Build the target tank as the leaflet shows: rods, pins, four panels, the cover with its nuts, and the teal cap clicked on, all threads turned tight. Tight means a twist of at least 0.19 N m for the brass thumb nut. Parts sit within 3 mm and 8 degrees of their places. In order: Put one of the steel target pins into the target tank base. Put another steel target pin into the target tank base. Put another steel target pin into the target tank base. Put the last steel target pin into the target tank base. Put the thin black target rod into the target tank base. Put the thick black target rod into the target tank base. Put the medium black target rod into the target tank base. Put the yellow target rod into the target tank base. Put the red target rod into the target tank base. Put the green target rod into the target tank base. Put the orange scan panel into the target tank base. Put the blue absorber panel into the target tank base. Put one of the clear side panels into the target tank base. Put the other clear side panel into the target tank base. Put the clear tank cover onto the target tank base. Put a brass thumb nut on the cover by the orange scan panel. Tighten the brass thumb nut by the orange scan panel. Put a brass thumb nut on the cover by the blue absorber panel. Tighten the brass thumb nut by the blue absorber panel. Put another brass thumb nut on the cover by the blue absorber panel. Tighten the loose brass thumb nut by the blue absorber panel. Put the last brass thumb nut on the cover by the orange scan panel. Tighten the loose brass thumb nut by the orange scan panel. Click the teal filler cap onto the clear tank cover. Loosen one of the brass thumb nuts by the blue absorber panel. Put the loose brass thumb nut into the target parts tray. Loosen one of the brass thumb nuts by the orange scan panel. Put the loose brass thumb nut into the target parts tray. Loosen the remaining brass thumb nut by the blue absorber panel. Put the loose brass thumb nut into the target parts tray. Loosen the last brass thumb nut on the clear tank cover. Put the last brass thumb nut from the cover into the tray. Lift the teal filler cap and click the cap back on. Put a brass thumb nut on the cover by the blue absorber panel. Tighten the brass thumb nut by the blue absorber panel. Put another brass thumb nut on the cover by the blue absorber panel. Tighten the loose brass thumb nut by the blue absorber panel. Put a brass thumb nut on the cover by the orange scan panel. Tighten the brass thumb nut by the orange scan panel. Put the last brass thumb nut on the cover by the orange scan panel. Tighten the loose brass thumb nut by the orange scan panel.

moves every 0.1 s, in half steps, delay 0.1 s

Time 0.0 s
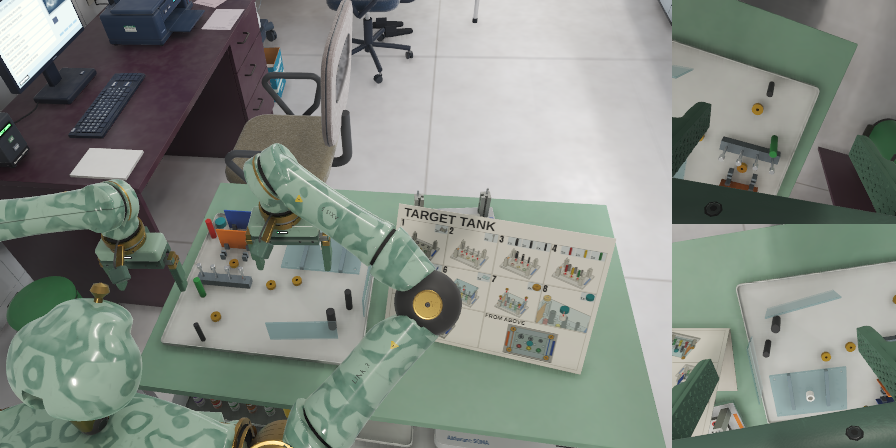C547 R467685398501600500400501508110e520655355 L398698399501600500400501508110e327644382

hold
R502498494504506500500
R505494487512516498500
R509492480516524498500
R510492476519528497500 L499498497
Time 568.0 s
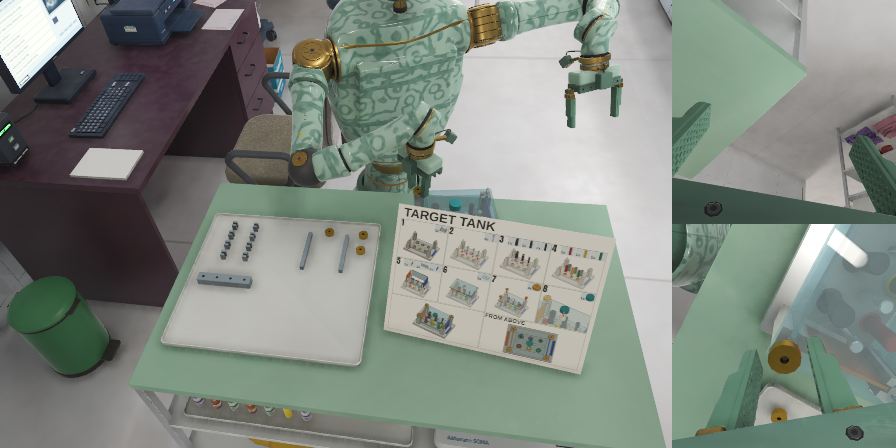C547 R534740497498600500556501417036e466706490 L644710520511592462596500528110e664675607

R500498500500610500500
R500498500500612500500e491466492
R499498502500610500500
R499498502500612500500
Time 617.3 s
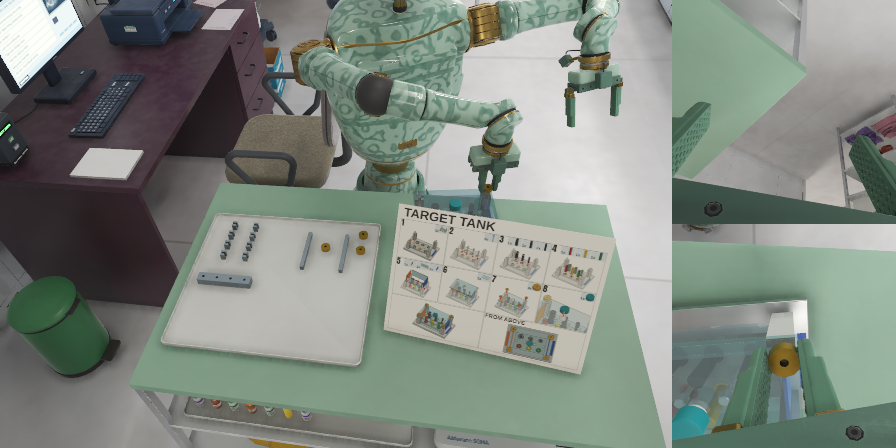C547 R577740495497600499600503502022e509665498 L644709520511592462596500528110e664675607

R500500496498598499500
R500500496498578499500
R500500496498546499500
hold
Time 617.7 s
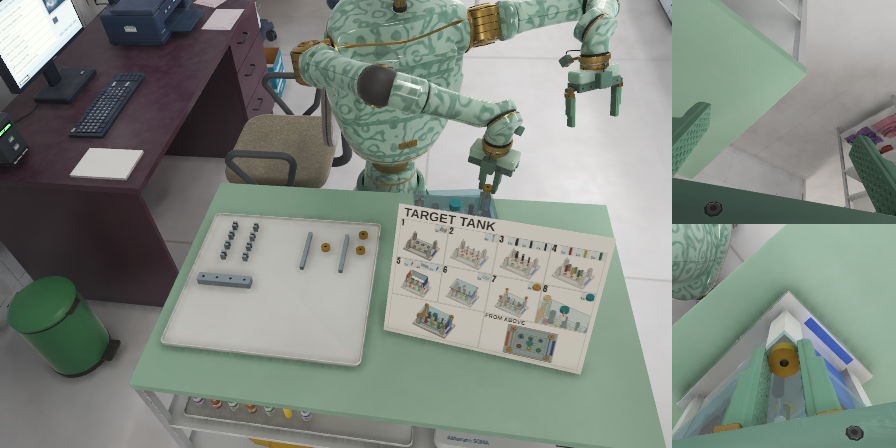C547 R577740495497600500580502441022e511661500 L644709520510592462596500528110e664675607

hold
hold
R497500497500500500514
hold
R499500497
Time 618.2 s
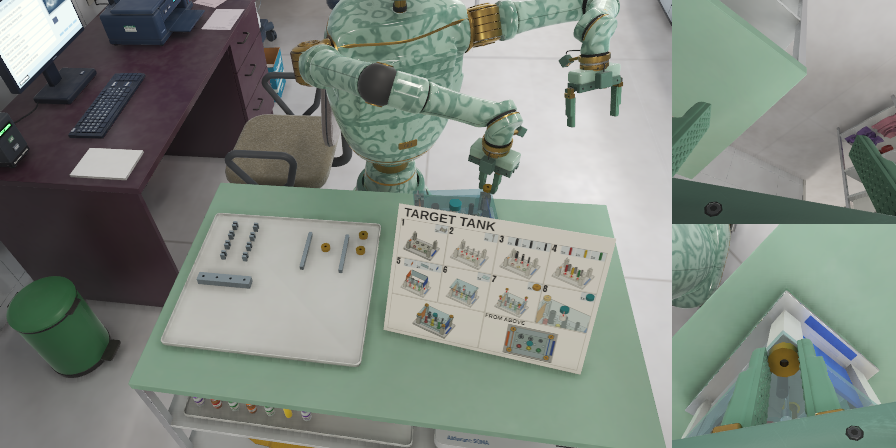C547 R577740495497600501578502438026e511660500 L644710520510592462596500528110e664675607

hold
R501498503497474501500
R499498502500430500500
R500498500500400500500
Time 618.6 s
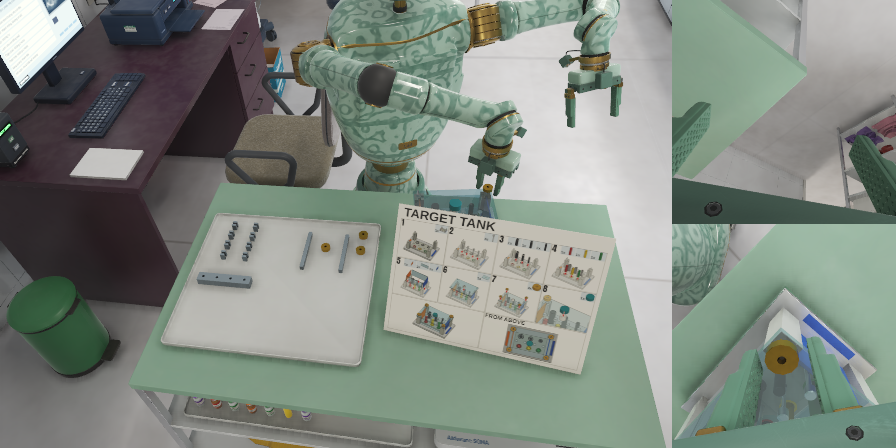C547 R577740494497600500583502444036e511661500 L644710520510592462596500528110e664675607

R498500499500390500500
R497500501500388500500
R499500502500388500500
R500500500500388500500
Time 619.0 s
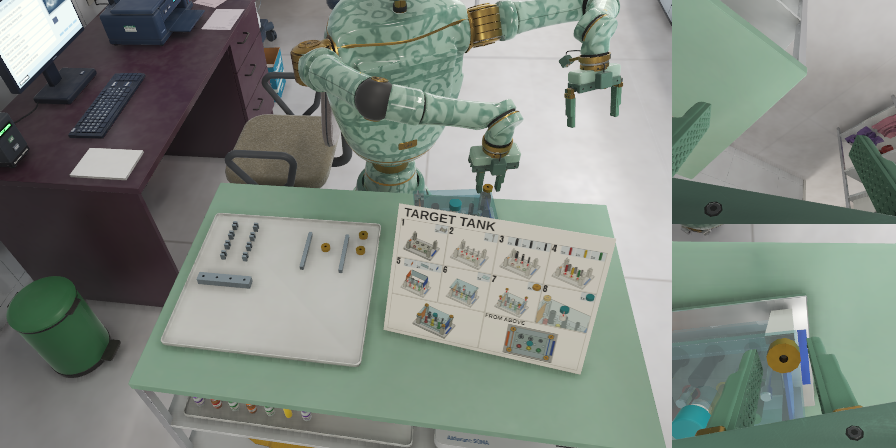C547 R577740494497600499598503518036e508668497 L644710520510592463596500528110e664675607

R500500500500390500500
R500500500500388500500
R500500500500390500500
R500500500498390499500
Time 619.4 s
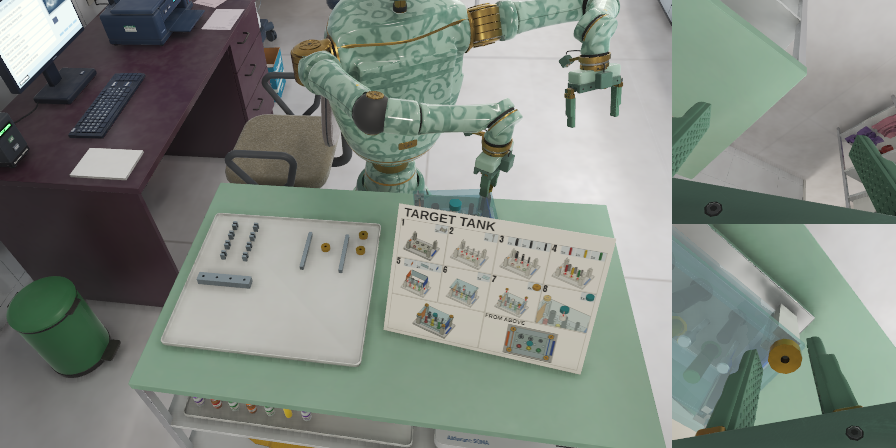C547 R577740494498600498552503585036e507675495 L644710520510592463596500528110e664675607

R500498500498388499500
R499498502499390502500
R499500502499388502500
R501500503500388500500
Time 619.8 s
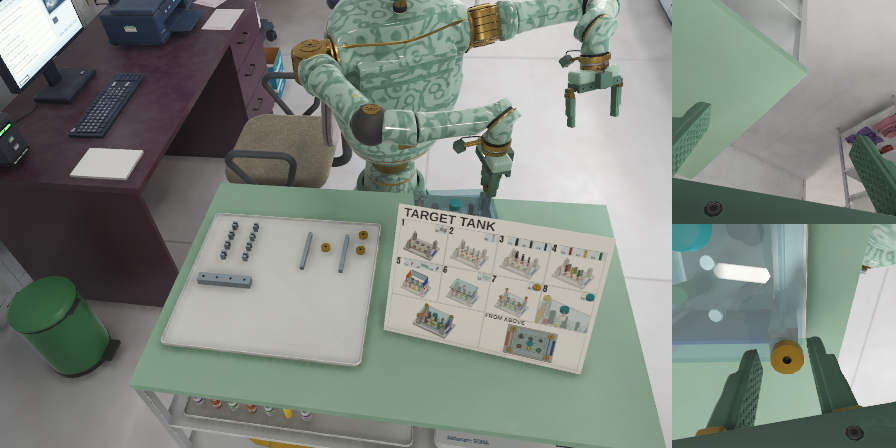C547 R577740494499600497472502596036e506682494 L644710520510592463596500528110e664675607

R500500500500390500500
R500500500500390500500
R499500502500388500500
R501500503498390499500
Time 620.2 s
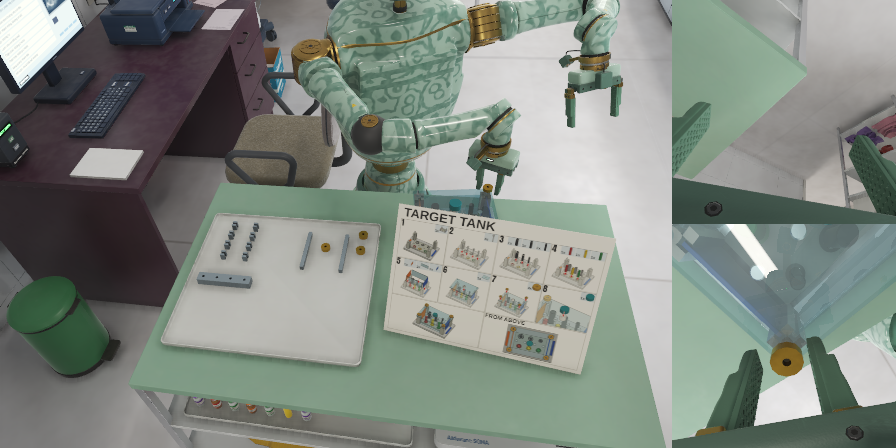C547 R578740495500600499410500544036e505689494 L644710520510592463596500528110e664675607

R499500502498390499500
R499498502500390500500
R499498502500388500500
R499500502500392500500
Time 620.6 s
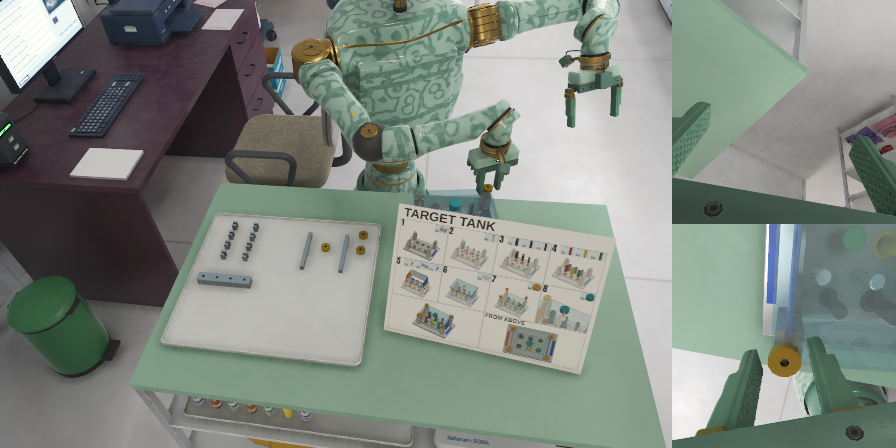C547 R578740495500600500407500463036e506696496 L644710520510592463596500528110e664675607

R500500500500394500500
R500500500500402500500
R499500502500418500500
R497500501498434499500
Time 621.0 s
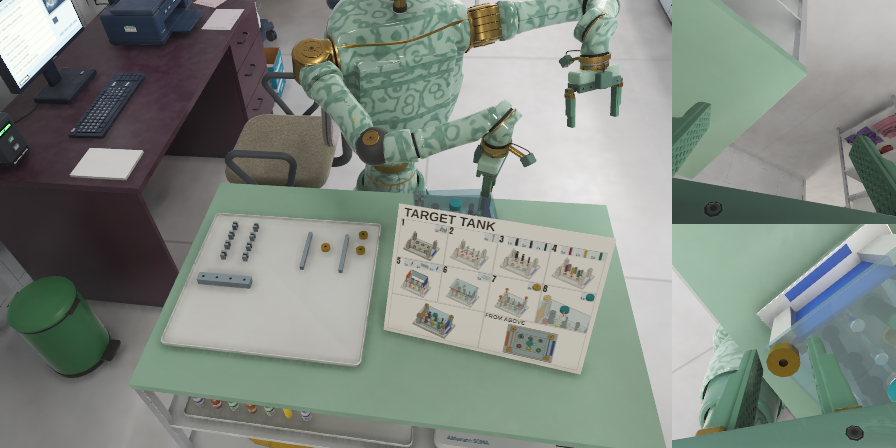C547 R578740495499600501460500408036e507700498 L644710520510592463596500528110e664675607

R497500501500452500500e505516509
R500498500500472500500
hold
R499500502500498500500
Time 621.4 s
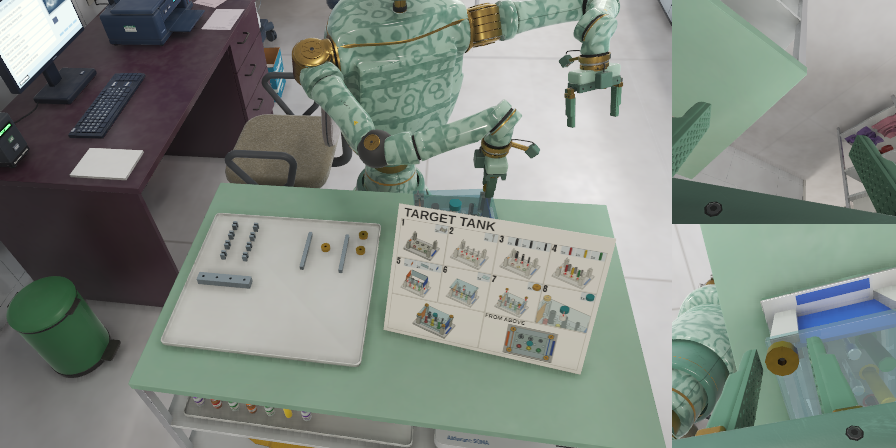C547 R578740495499600501497501400036e508703500 L644710520510592462596500528110e664675607

hold
R500500500500500500464
R500498500
hold
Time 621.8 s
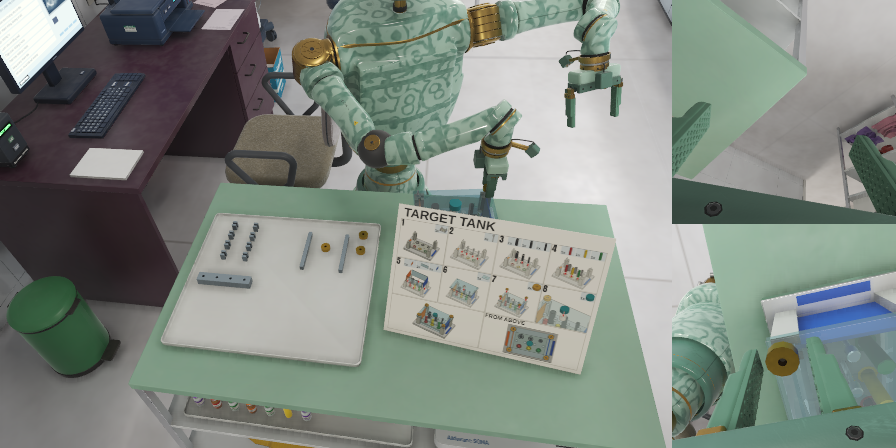C547 R578741495499600501498501400024e509704500 L644710520510592463596500528110e664675607

hold
R498498499498524499500
R498498499498568499500
R496498498500598500500
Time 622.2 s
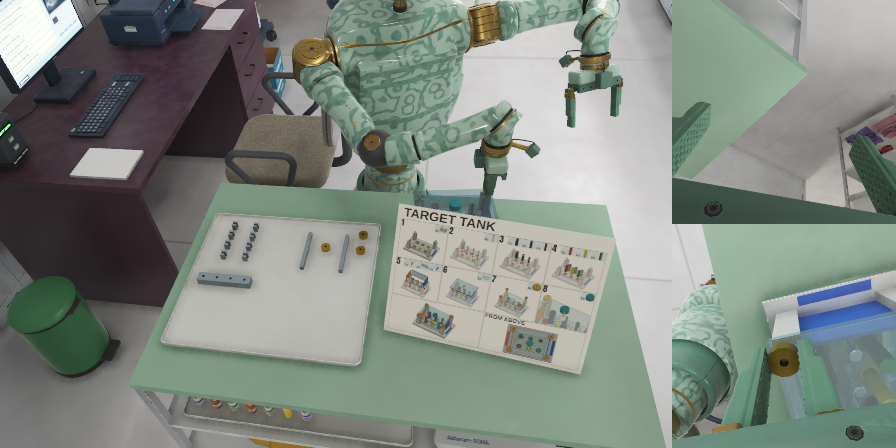C547 R578741495499600501492501400022e508703499 L644710520510592463596500528110e664675607

R496498498500606500500
R498498499499608502500
R498498499500610500500e496476490
R498498499500608500500
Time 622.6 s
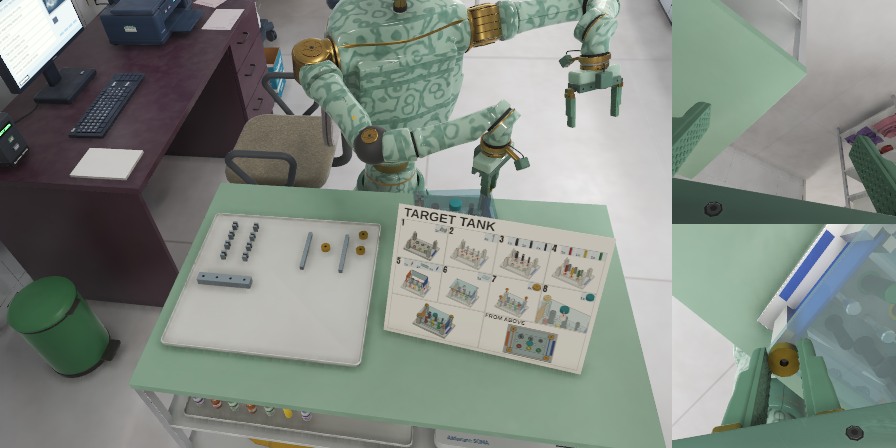C547 R578741495500600500426500433022e506697496 L644710520510592462596500528110e664675607

R498498499500606500500
R497498501500608500500
R500498500500608500500
R500498500500606500500
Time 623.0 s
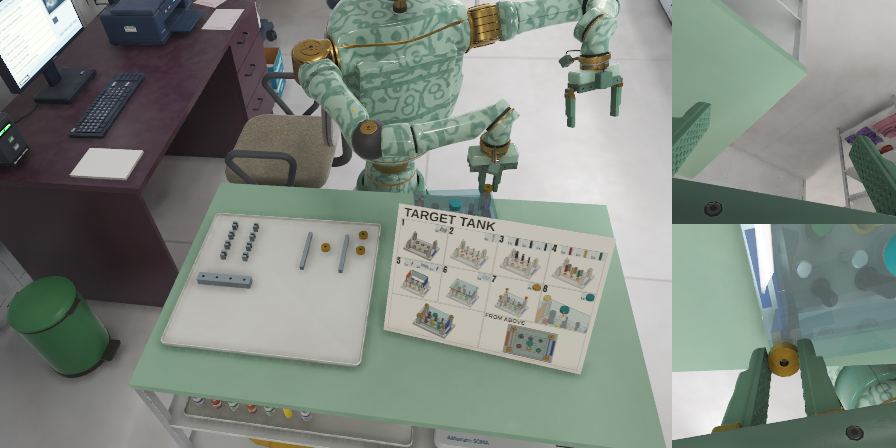C547 R577741495500600498400500508022e505692495 L644710520510592462596500528110e664675607

R500498500500608500500
R500498500500608500500
R500498500500608500500
R500498500500608500500
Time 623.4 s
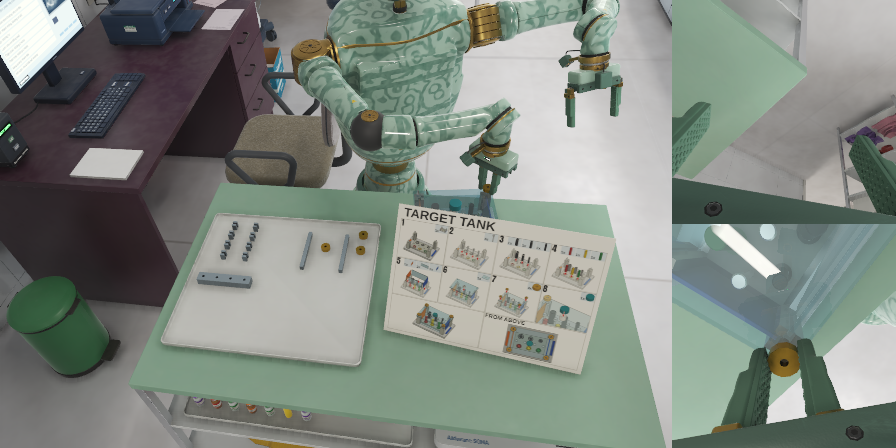C547 R577741495499600498437501577022e505685494 L643710520510592462596500528110e664675607

R502498501500606500500
R503498499500606500500
R503498499498608499500
R501498498498608499500
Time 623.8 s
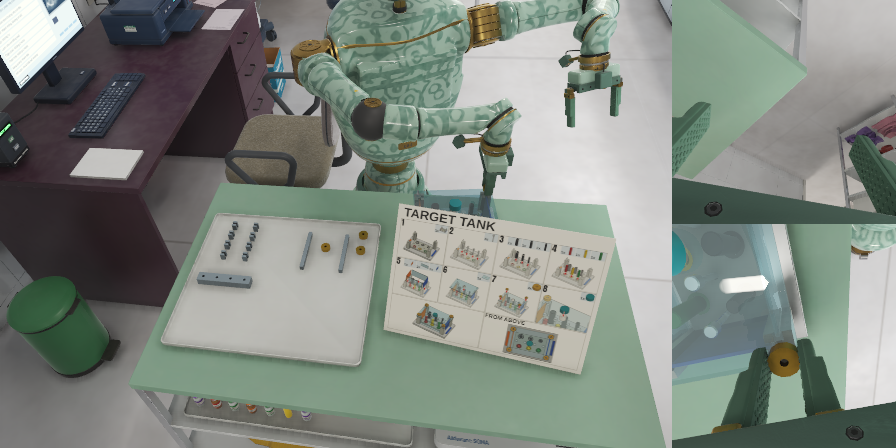C547 R577741495498600498512503599022e506677494 L643709520511592462596500528110e664675607

R501498498498608499500
R501498498498608499500
R502498496498606499500
R502498496498608499500
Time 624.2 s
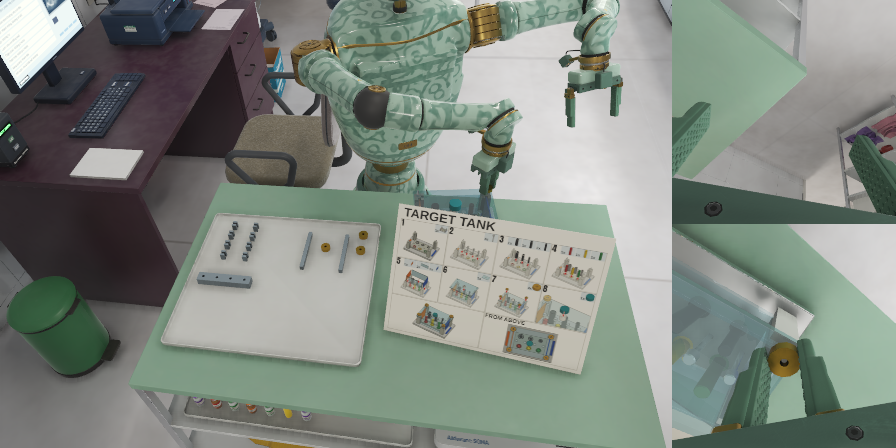C547 R577741495497600499580503560022e508671496 L644710520510592462596500528110e664675607

R502498496498608499500
R502498496498602499500
R500498496498594499500
R500498496498580499500
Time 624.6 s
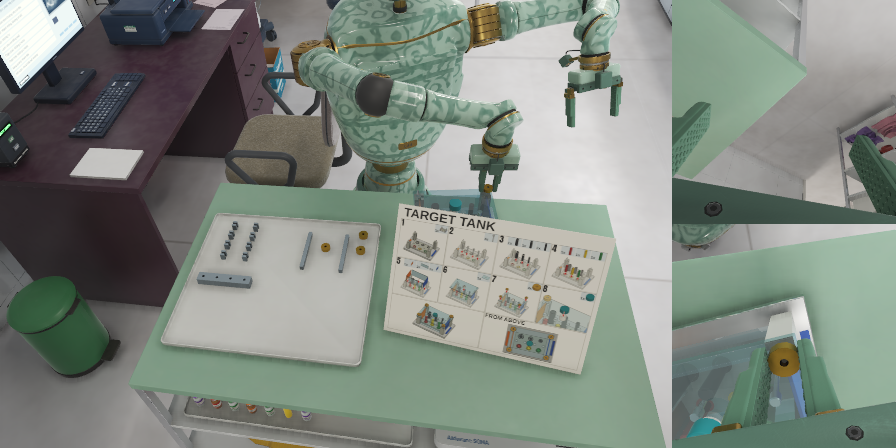C547 R577741495497600500599503485022e510664498 L644709520510592462596500528110e664675607

R500498496497566501500
R500498496497544501500
R499498497498522499500
hold
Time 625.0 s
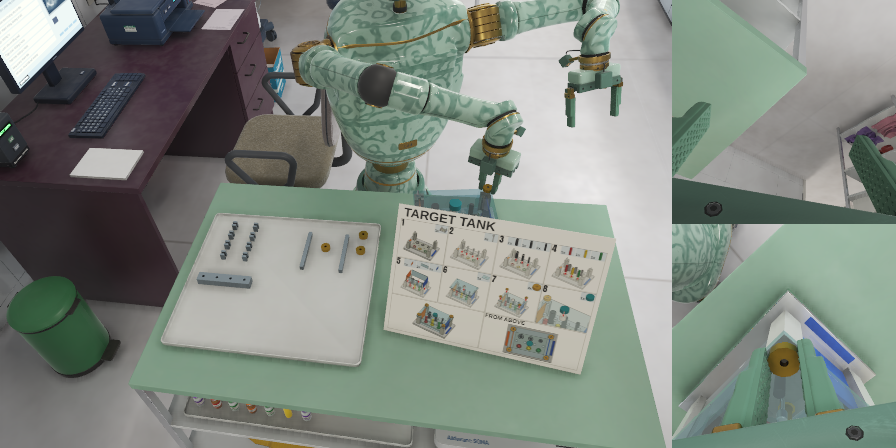C547 R577741495497600500580502440022e511660500 L644710520510592462596500528110e664675607

hold
hold
R499498497499498502514
hold
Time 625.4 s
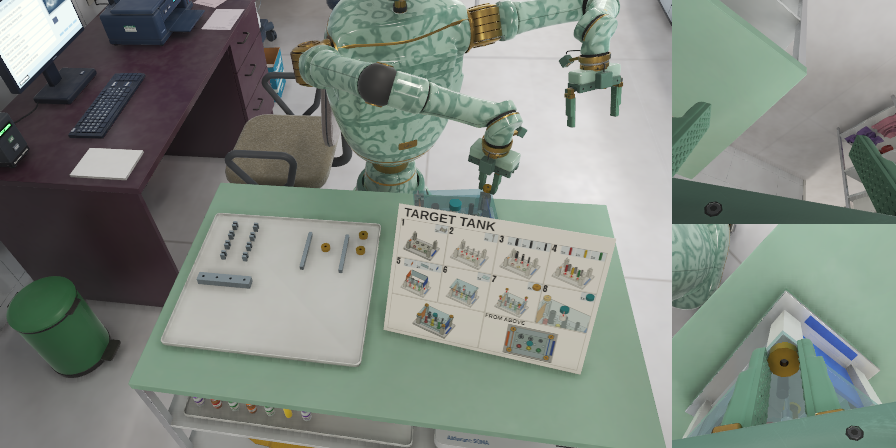C547 R577741495498600500578502437022e511660500 L644710520510592462596500528110e664675607

hold
hold
R499500502500474500500
R500500500500430500500
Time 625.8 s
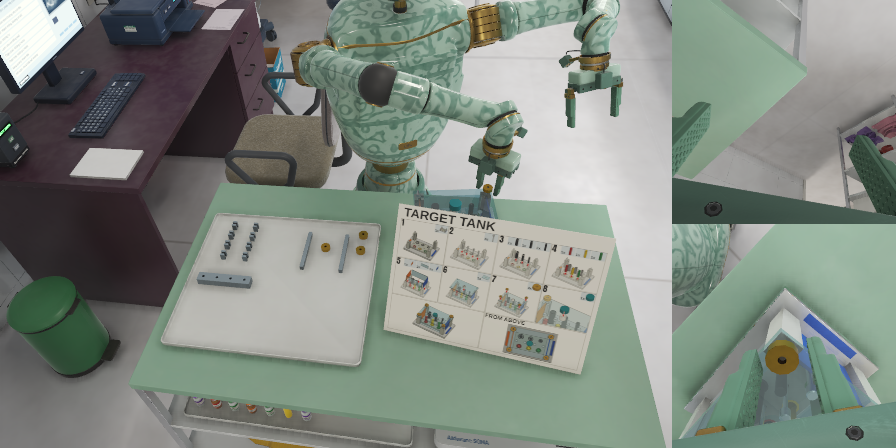C547 R577740494497600500578503438036e511660500 L644710520510592463596500528110e664675607

R498500499500400500500
R498500499500390500500
R500498500500388500500
R499498502500390500500
